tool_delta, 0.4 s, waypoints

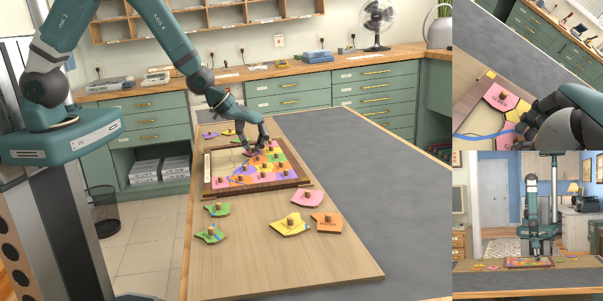R 33 335 943, 1 99 10, 99 0 -11, 10, tips 14 35 125, 24 60 125, 6 60 125. Camera 377, -4 34 94, 99 12 0

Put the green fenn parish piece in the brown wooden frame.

R451489471500501501503t500498500i500501500m500501500
